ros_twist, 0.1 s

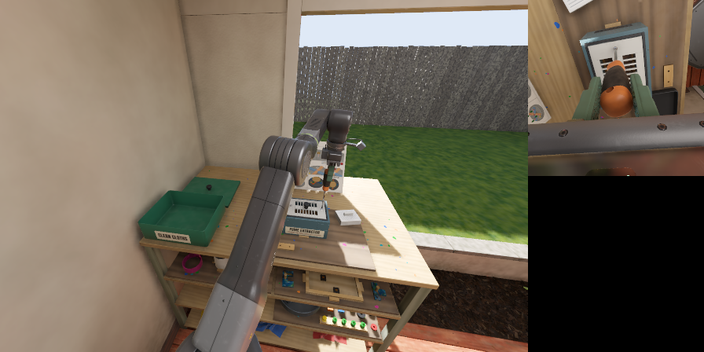R 443 -586 1147, 0 2 -100, -76 65 1, 33. Camera -88 -41 1577, 77 -36 -52, -43 -90 0

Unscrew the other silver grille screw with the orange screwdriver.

twist: {linear: {x: 0.012, y: 0.003, z: 0.000}, angular: {x: 0.00, y: -0.01, z: 2.13}}
gripper: {position: 0.023}
